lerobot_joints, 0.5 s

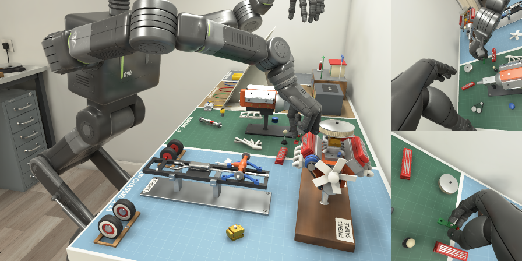R joints 115 6 -116 69 -97 58 -111, 645 13 838, -10 0 -100, 100 1 -10, 6, tips 15 37 124, 24 57 125, 6 57 125, -10 40 61, -21 39 55. L joints 110 45 -54 76 98 -98 -14, 548 254 1115, 0 0 -100, -62 78 0, 96, tips 15 12 123, 21 -106 124, 4 -106 125, -13 -107 122, -28 -104 102. Torso joints 176. Base. Camera 837 -805 1181, -49 78 -38, 85 52 -2
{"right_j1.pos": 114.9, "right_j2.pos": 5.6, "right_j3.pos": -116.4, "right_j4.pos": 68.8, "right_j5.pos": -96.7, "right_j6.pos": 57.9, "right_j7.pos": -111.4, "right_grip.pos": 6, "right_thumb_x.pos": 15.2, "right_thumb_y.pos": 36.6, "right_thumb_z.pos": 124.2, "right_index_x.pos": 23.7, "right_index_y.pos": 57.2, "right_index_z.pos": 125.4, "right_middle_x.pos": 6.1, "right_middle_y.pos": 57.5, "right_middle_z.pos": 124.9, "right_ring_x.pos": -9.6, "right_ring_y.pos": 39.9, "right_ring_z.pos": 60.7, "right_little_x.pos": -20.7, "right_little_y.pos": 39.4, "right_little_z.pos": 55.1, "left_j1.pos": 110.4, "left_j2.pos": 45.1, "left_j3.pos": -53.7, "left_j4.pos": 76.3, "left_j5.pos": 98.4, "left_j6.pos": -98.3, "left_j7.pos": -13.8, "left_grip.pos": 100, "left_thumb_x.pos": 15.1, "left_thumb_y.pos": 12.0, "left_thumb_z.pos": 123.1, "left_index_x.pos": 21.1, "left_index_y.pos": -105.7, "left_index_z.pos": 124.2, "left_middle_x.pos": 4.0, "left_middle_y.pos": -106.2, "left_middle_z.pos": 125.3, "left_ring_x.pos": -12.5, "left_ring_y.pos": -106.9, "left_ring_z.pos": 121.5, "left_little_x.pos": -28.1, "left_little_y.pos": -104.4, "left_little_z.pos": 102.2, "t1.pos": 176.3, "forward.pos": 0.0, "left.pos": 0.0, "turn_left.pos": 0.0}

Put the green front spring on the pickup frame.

{"right_j1.pos": 123.1, "right_j2.pos": 13.1, "right_j3.pos": -118.1, "right_j4.pos": 85.8, "right_j5.pos": -95.3, "right_j6.pos": 81.3, "right_j7.pos": -67.4, "right_grip.pos": 0, "right_thumb_x.pos": 16.0, "right_thumb_y.pos": 47.7, "right_thumb_z.pos": 120.8, "right_index_x.pos": 22.8, "right_index_y.pos": 52.1, "right_index_z.pos": 123.7, "right_middle_x.pos": 5.8, "right_middle_y.pos": 51.9, "right_middle_z.pos": 122.5, "right_ring_x.pos": -9.5, "right_ring_y.pos": 40.9, "right_ring_z.pos": 56.8, "right_little_x.pos": -21.0, "right_little_y.pos": 40.4, "right_little_z.pos": 52.5, "left_j1.pos": 110.5, "left_j2.pos": 45.1, "left_j3.pos": -53.6, "left_j4.pos": 76.1, "left_j5.pos": 98.4, "left_j6.pos": -98.4, "left_j7.pos": -14.0, "left_grip.pos": 100, "left_thumb_x.pos": 15.1, "left_thumb_y.pos": 12.0, "left_thumb_z.pos": 123.1, "left_index_x.pos": 21.1, "left_index_y.pos": -105.7, "left_index_z.pos": 124.2, "left_middle_x.pos": 4.0, "left_middle_y.pos": -106.2, "left_middle_z.pos": 125.3, "left_ring_x.pos": -12.5, "left_ring_y.pos": -106.9, "left_ring_z.pos": 121.5, "left_little_x.pos": -28.1, "left_little_y.pos": -104.4, "left_little_z.pos": 102.2, "t1.pos": 175.7, "forward.pos": 0.0, "left.pos": 0.1, "turn_left.pos": 0.0}
